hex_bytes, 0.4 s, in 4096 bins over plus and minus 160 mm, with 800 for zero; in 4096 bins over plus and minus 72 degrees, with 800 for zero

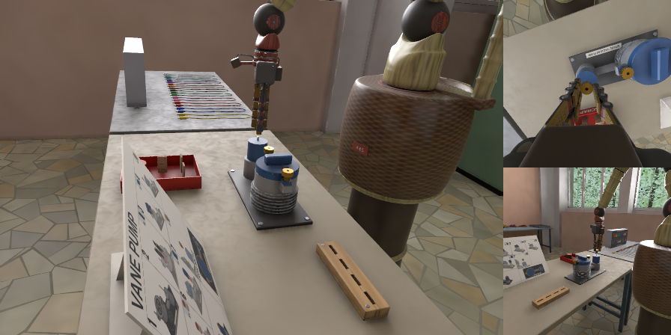R 48 331 1005, 0 100 0, 4 0 -100, 24. Base. Camera 515, 3 43 90, 100 -7 0

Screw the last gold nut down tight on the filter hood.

7F480289F8008027E8FF1800800800
